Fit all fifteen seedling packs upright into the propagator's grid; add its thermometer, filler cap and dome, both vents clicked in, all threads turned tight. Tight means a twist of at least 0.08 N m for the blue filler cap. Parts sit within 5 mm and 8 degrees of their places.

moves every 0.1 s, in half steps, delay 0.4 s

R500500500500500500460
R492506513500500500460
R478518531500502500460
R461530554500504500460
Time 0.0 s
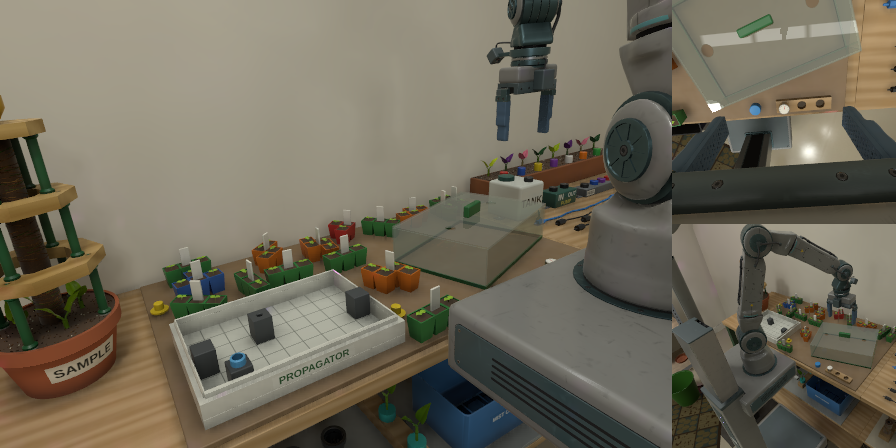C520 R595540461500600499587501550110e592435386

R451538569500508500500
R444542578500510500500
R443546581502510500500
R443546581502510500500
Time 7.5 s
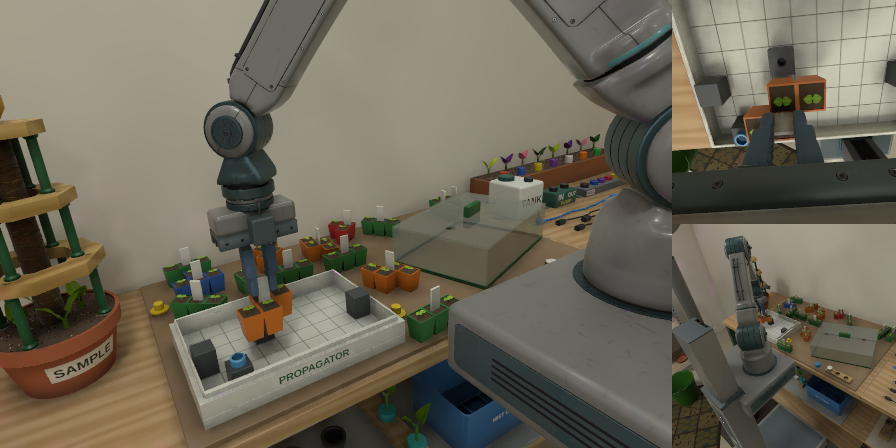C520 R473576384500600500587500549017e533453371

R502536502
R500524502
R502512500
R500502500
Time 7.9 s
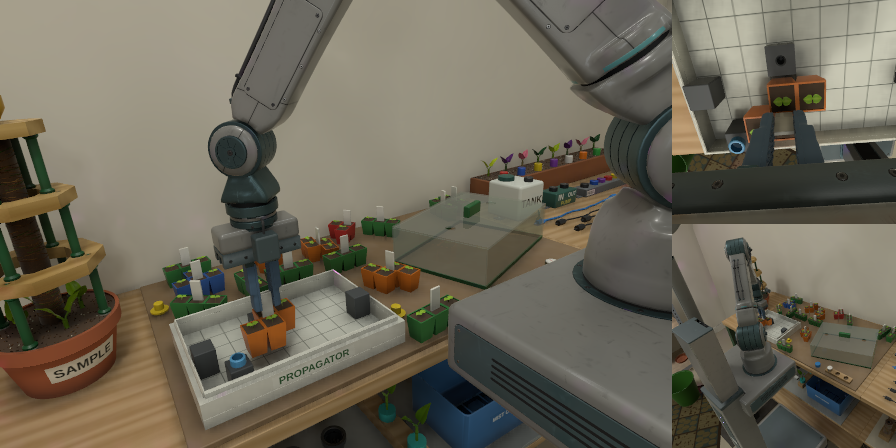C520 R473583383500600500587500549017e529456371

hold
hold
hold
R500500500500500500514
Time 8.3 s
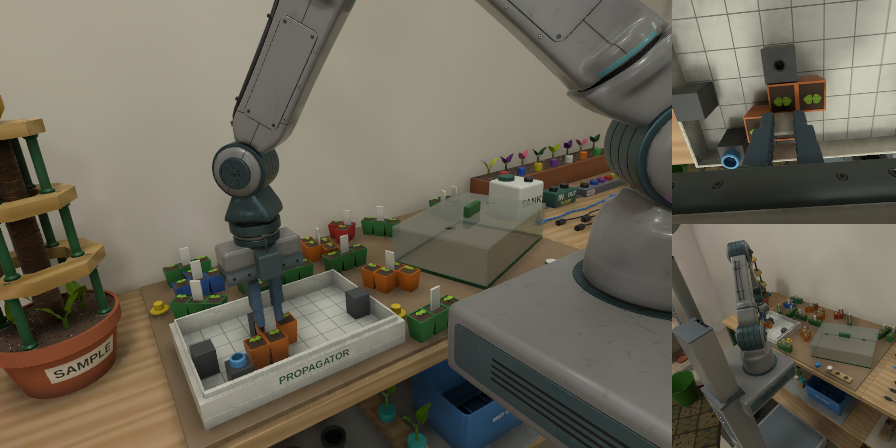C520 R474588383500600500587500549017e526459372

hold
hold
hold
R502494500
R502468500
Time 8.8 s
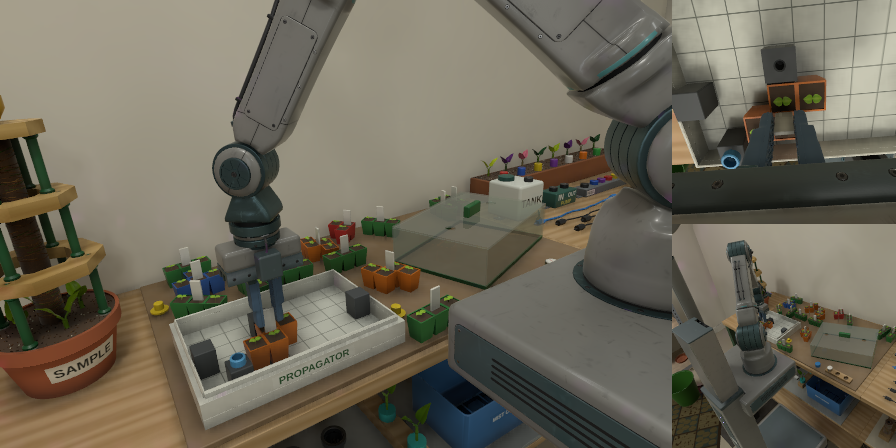C520 R474588383500600500587500549031e526459372

R501442506
R500440542
R499456583500502500500
R499476611500504500500
R498488617500504500500
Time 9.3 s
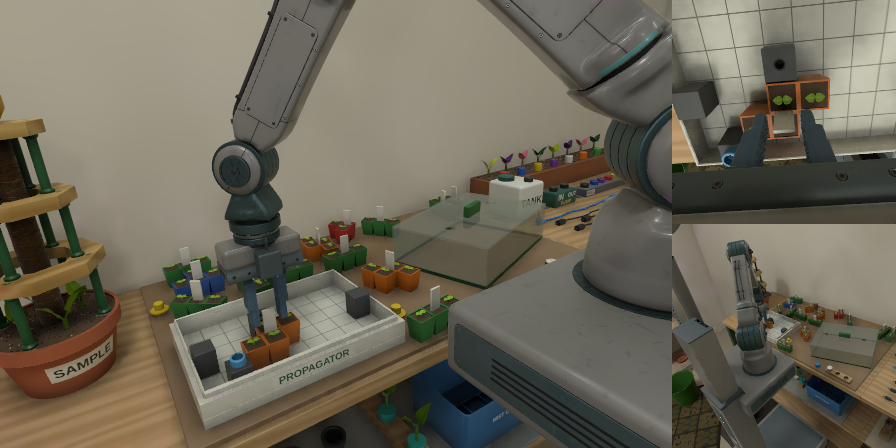C520 R474588383500600500587500549031e527458371

R498498619500506500500
R498502619500506500500
R498504619502506500500
R500504617502506500500
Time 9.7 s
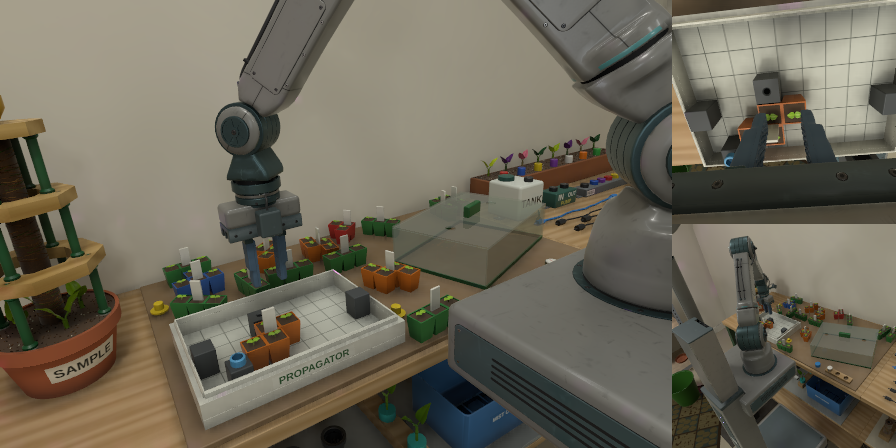C520 R473577397500600500588500548031e532455377

R498508617
R498512613500504502500
R498518591
R501522563500502500500
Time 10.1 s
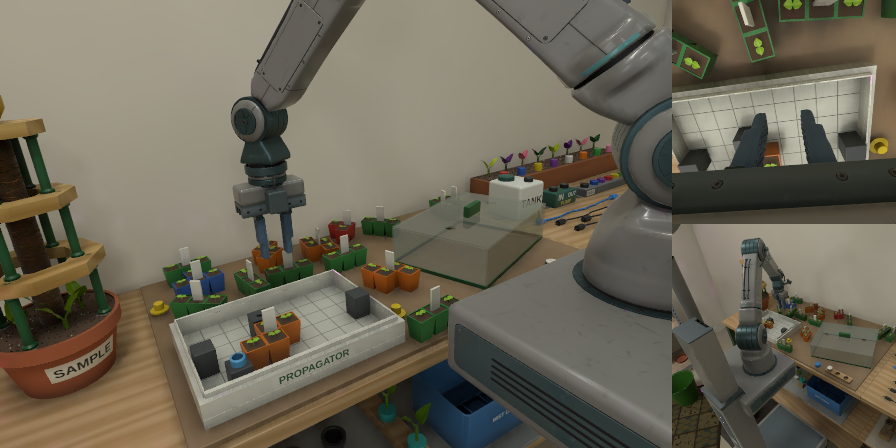C520 R473576418500600500589500545031e532460389

R500516532
hold
hold
R500498498
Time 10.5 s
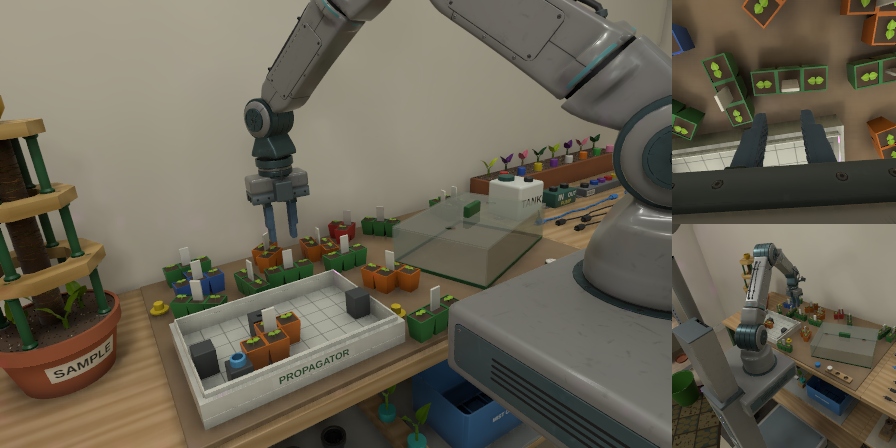C520 R473579443500600500591500542031e531468401

hold
hold
R499524496500502500497
R499546494
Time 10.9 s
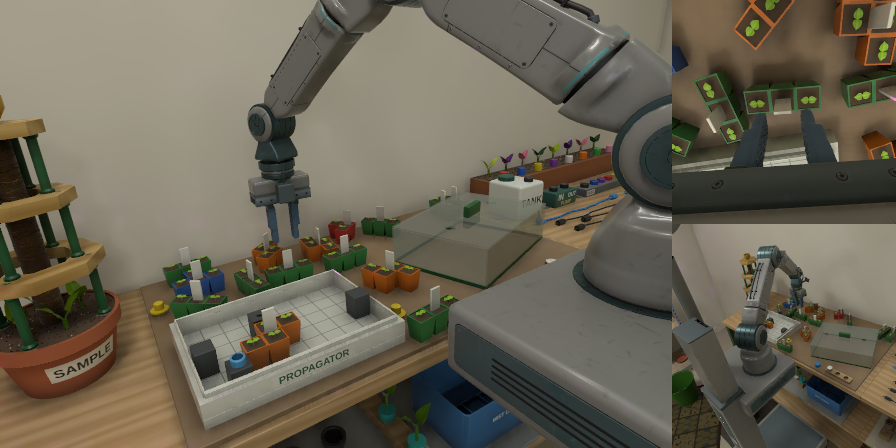C520 R473581448500600500591500542031e530471404

R499556496500502500497
R500544498
R502528500500500500497
R502516500
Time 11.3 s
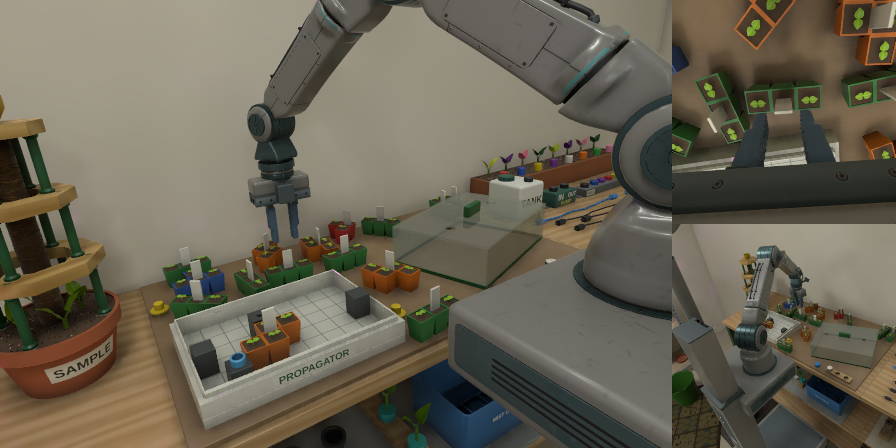C520 R473582447500600500591500542028e529471404

R500506500500500500497
hold
R500500500500500500497
hold
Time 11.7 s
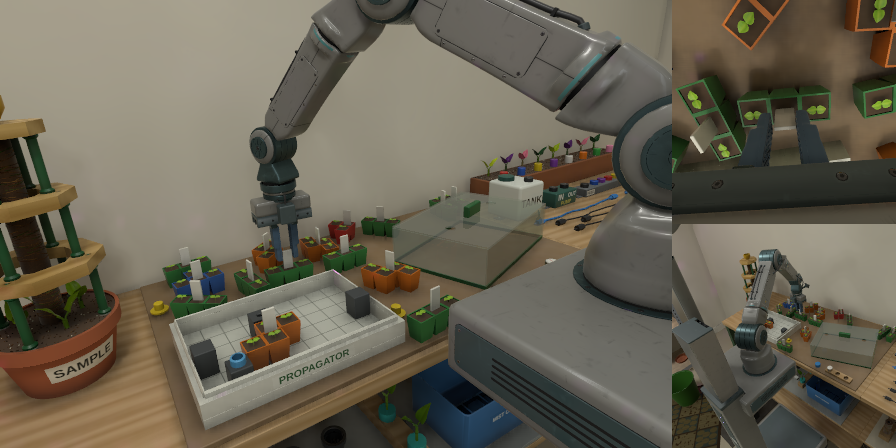C520 R473592447500600500591500541022e527476405

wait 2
R501472496
R504442487
R513420462
R521422432500498500500
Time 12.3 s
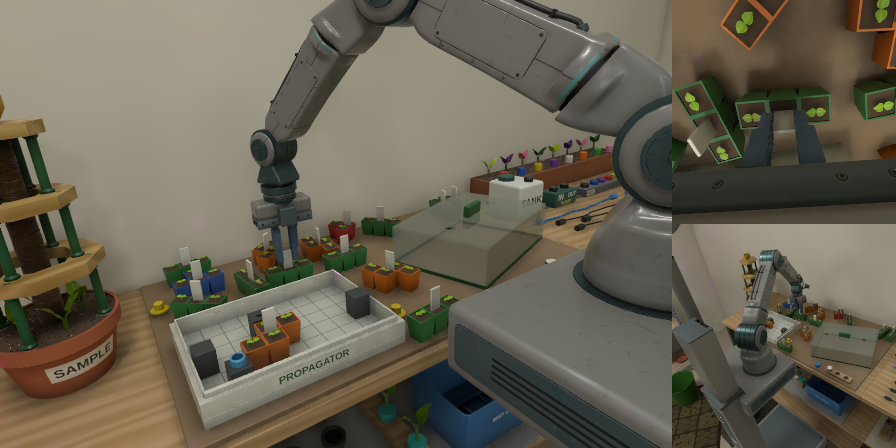C520 R473592447500600500591500541019e526477405

R526438408500496500500
R532458395500494500500
R535476388500494500500
R533484386500494500500
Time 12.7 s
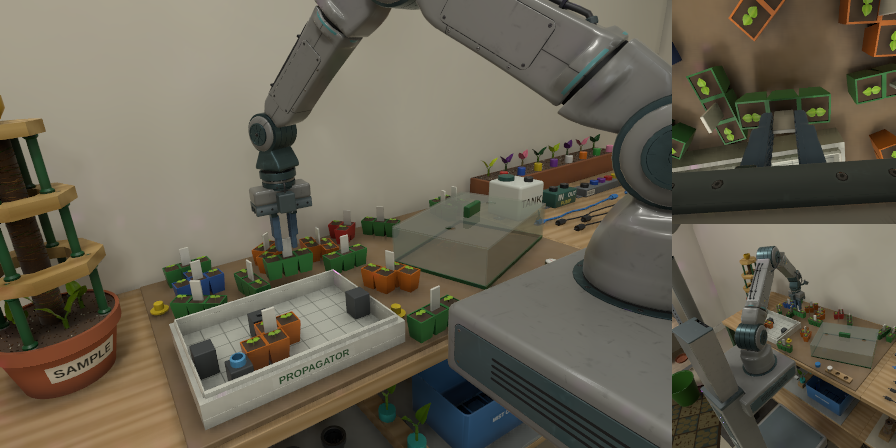C520 R474583444500600500591500541019e530470402

R533490386498494500500
R533494386498494500500
R535498388498494500500
R534504392500494498500
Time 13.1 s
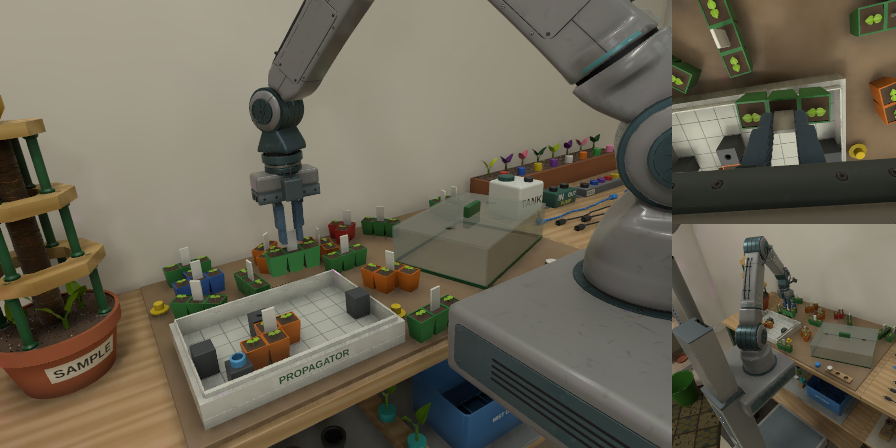C520 R480573423499600501590500544019e537456389

R525516418
R515526449
R507522479
hold
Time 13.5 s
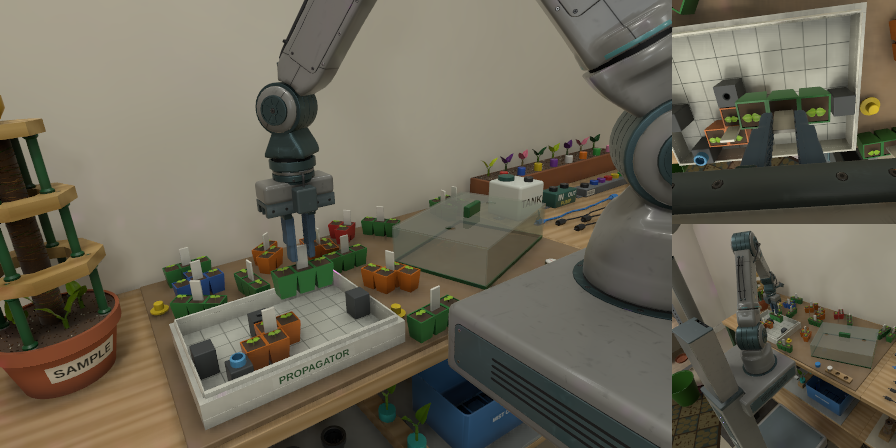C520 R486572403499600500588501548019e542448378

hold
hold
R500512500
R500526498
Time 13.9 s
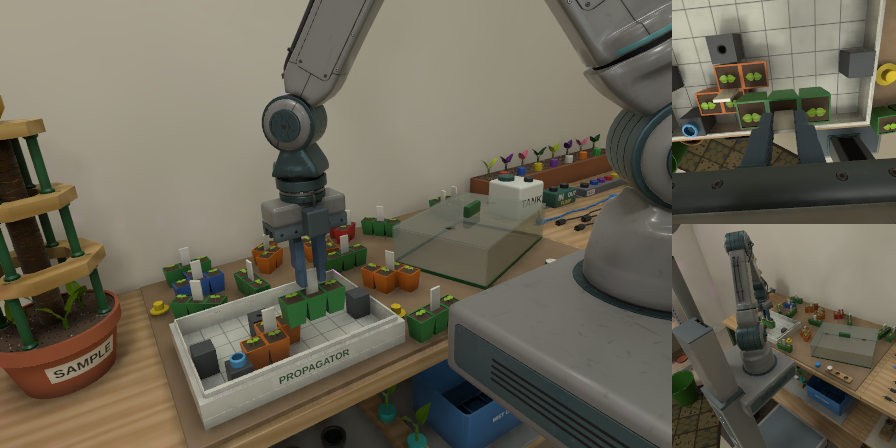C520 R490576388500600501587500549019e542447372

R500542498
R500550500
R502546500
R500534500
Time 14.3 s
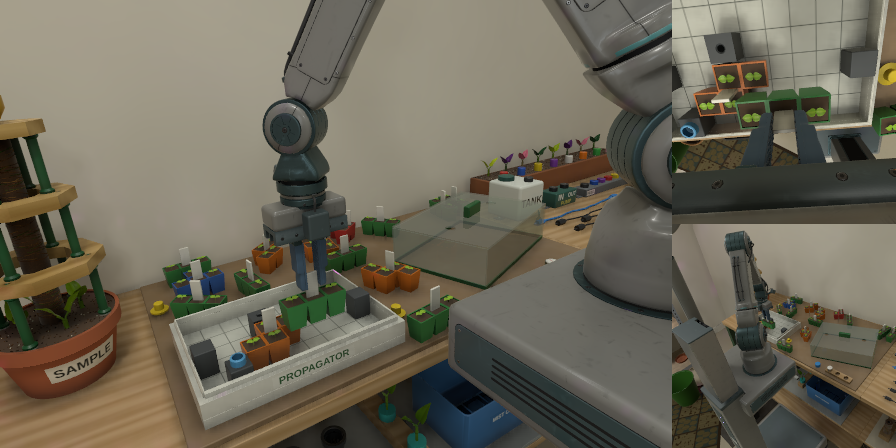C520 R490578388500600500587500549019e541447373

R500518500
hold
hold
R500500502500500500512
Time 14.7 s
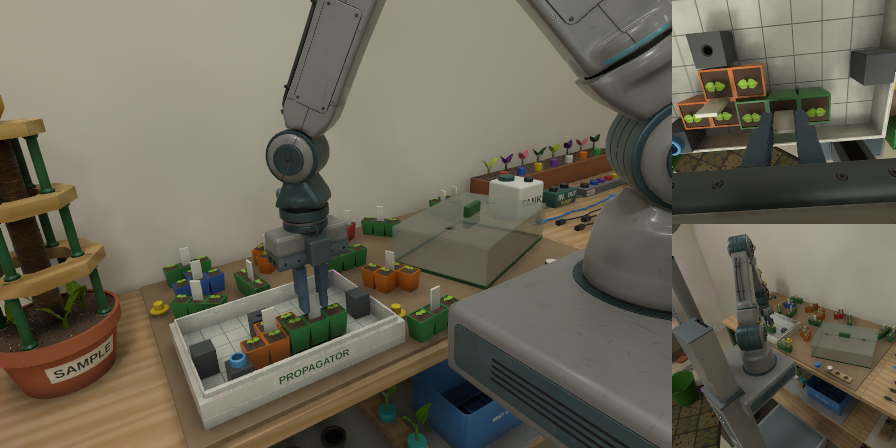C520 R490586387500600500587500549019e535452374

hold
hold
hold
R500494500
R500472500
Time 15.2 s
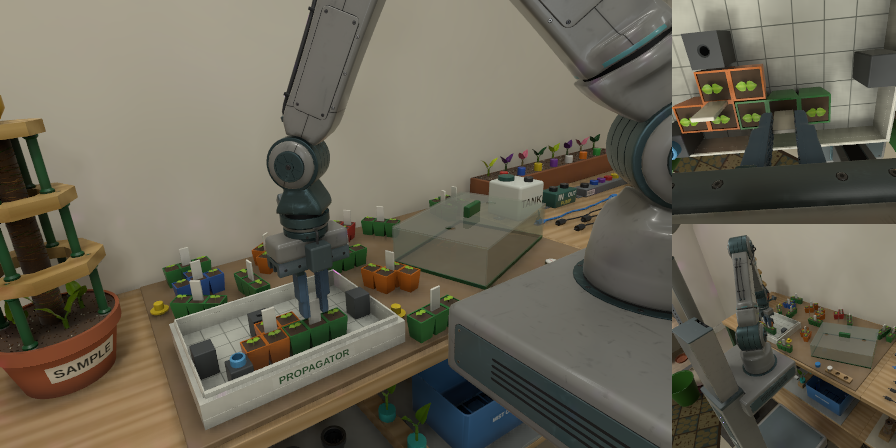C520 R490588387500600500587500549019e534453375

R506448501
R539444507498498498500
R575454516495496497500
R598474525491494495500
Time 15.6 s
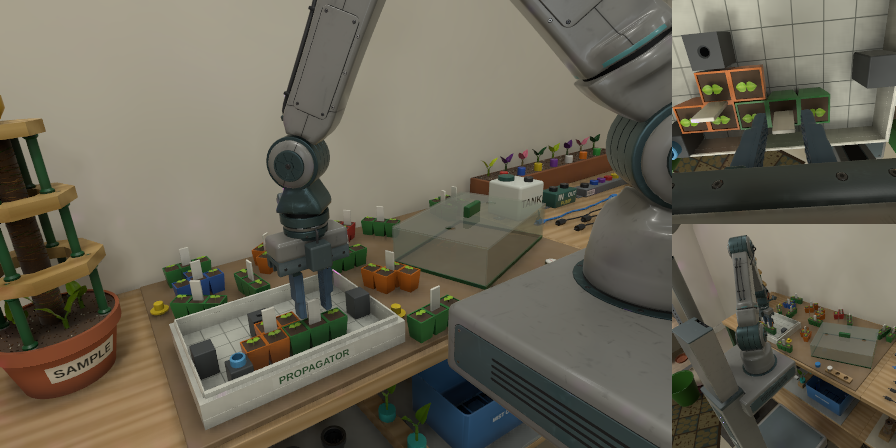C520 R490587388500600500587500549031e534453375

R609488525489492493500
R612500525489492491500
R610504525489492491500
R609508525489494491500
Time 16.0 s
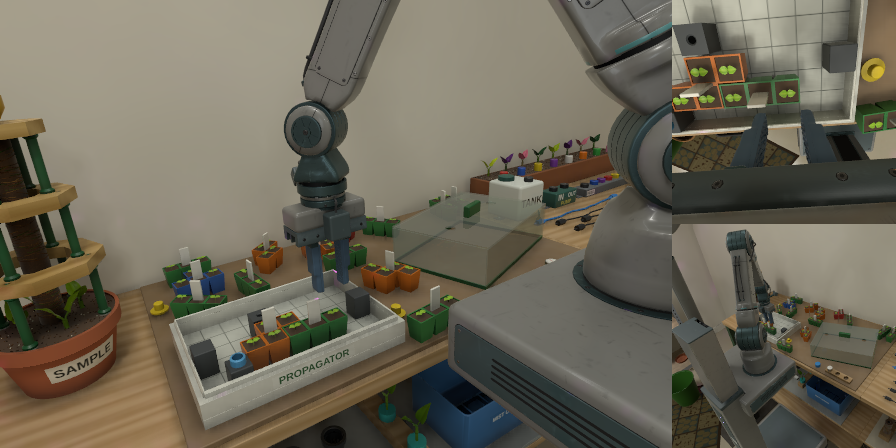C520 R500577390501600498586500551031e544446374

R602512524489494493500
R583518519493494495500
R558522512495496497500
R529516506
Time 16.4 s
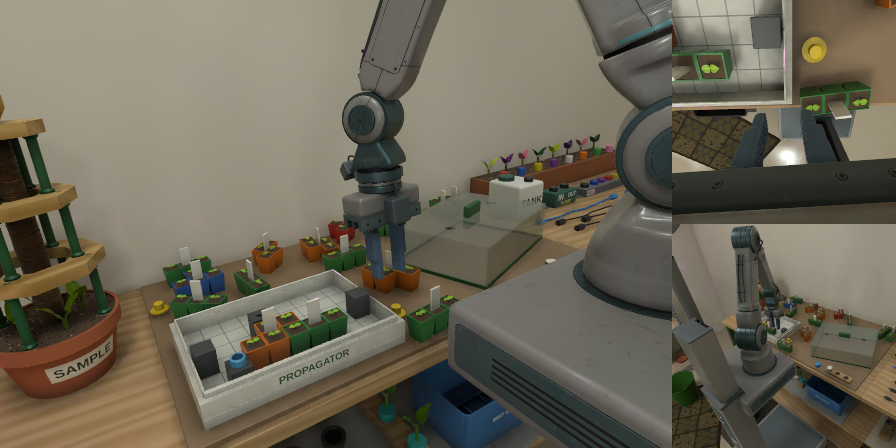C520 R522577395506599491583500556031e555442380

hold
hold
hold
R504522499500500500497
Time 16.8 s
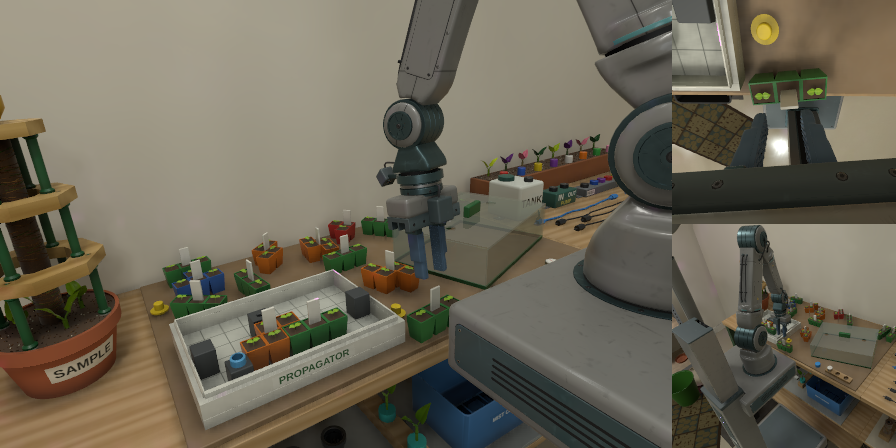C520 R538581398509599486581501558031e560441386

R508544497
R506552497500500498497
R502542500
R500526500502500500497
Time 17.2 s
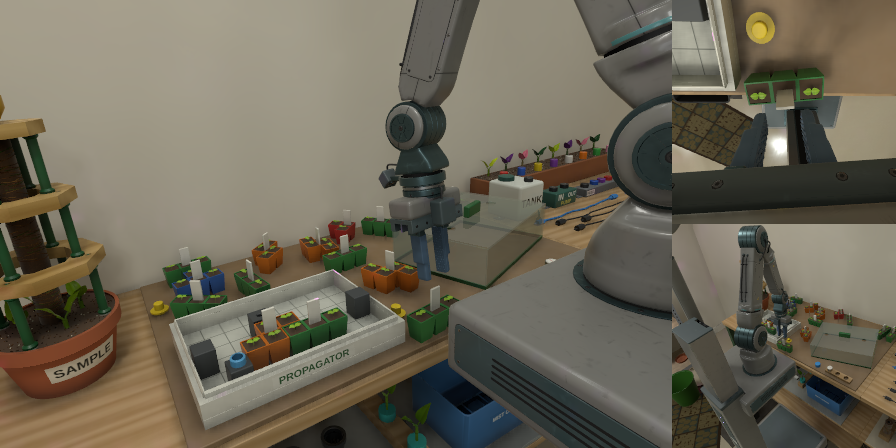C520 R538581398510599486581500558031e560442387

R500514500
R500506500500500500497
hold
R500500500500500500497
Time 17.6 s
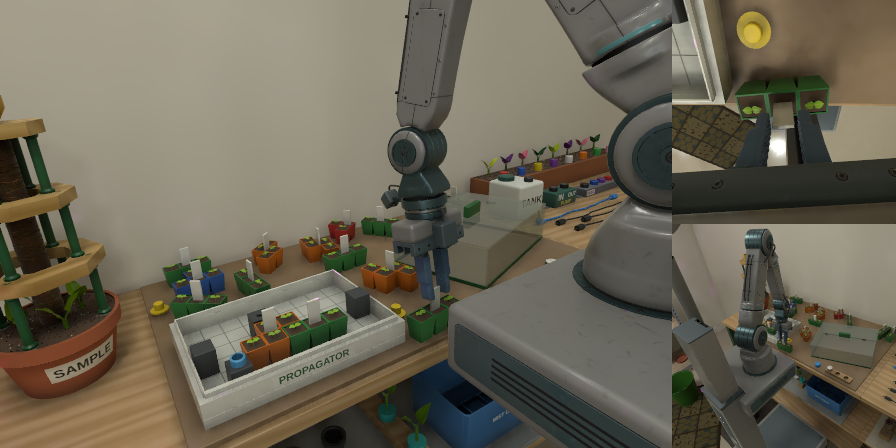C520 R539590398510598486581500558022e553447393

hold
hold
hold
hold
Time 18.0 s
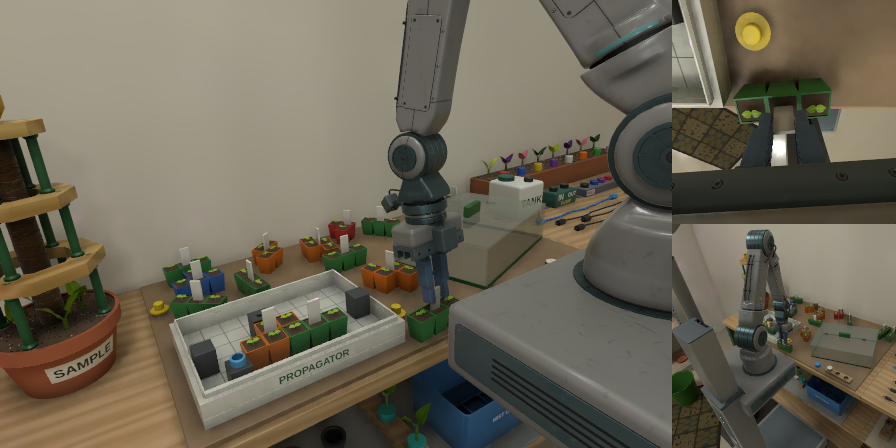C520 R539592398510599486581500559020e552448394

R500476500
R496450499
R481424493500502502500
R464418485
R438430476500504500500
R419452469500506500500
R407476467498510500500
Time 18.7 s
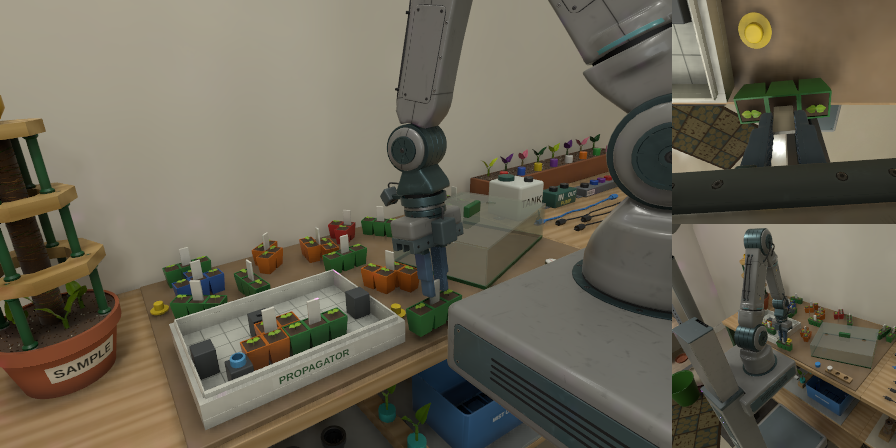C520 R538587398510599486581500559019e555445391

R402492465498510500500
R404502465500508500500
R409508466500508500500
R430516473
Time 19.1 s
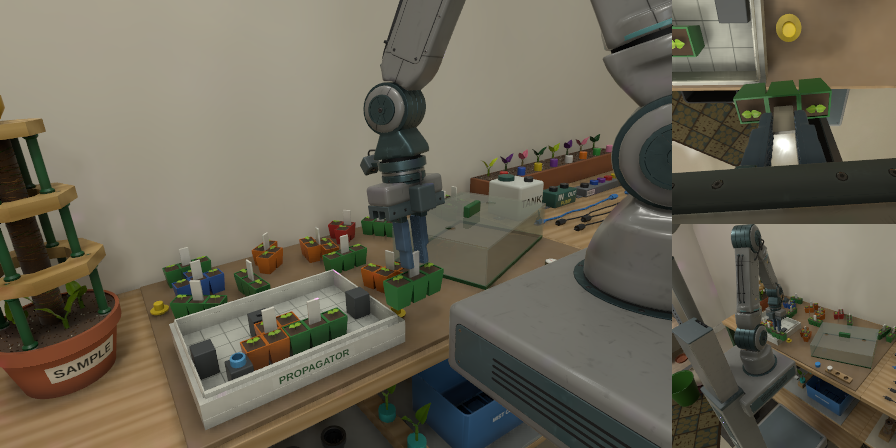C520 R527573393509599486583500556019e561439380

R453522482
R477516491500502502500
hold
hold
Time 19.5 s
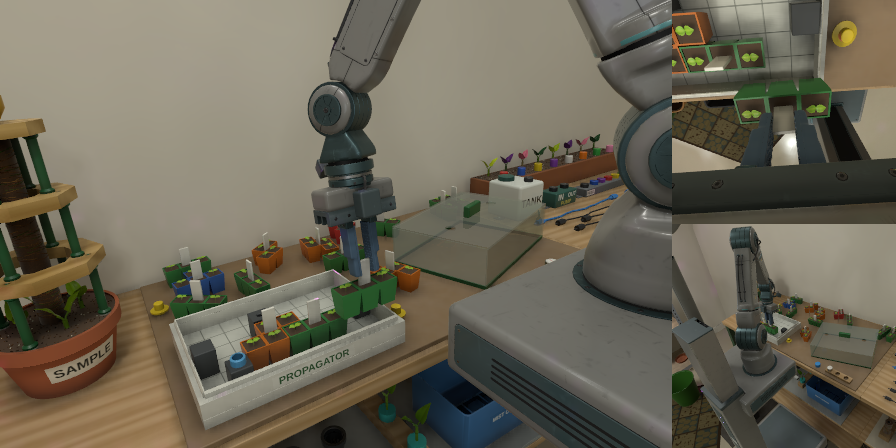C520 R508573386509599485586500551019e551443379

hold
hold
hold
R502512502
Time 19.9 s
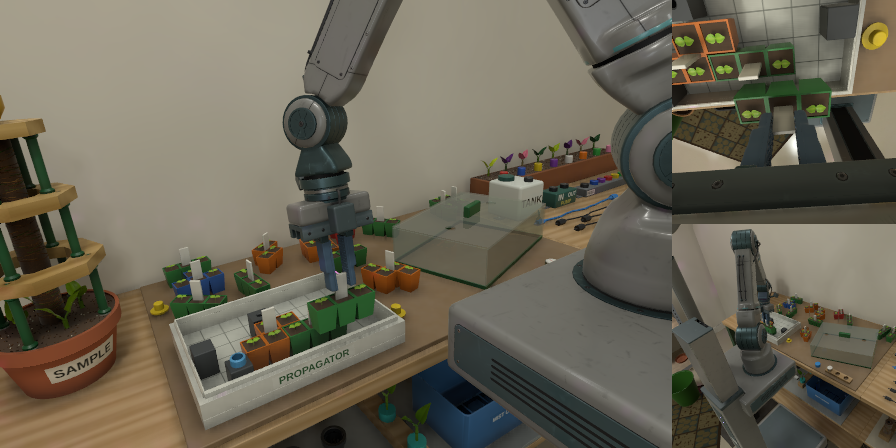C520 R501576384509599485587500549019e546446379

R502526502
R502544502
R500552500
R502548500
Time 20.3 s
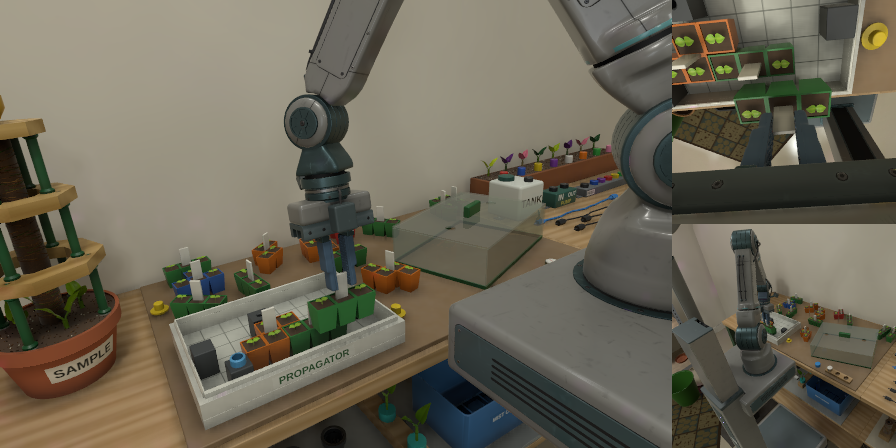C520 R501576384508599485587500549019e546446379

R500534500
R500518500
R500506500
hold
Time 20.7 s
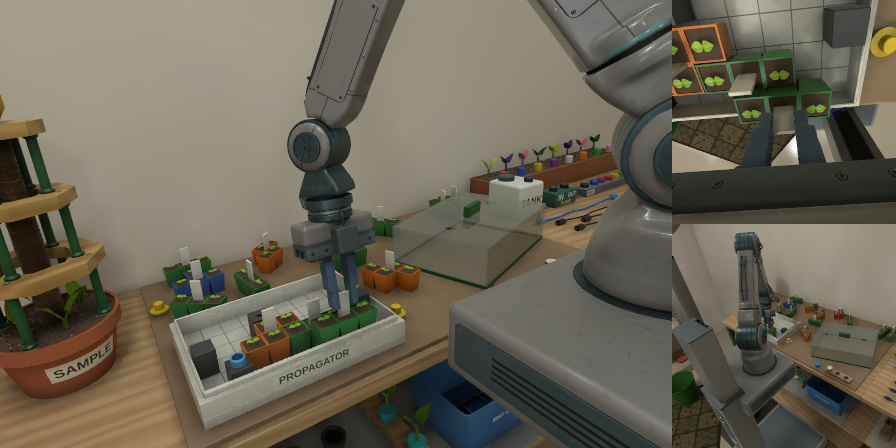C520 R502585384508599485587500549019e541450382

hold
R502504500500500500512
hold
R500502500
hold
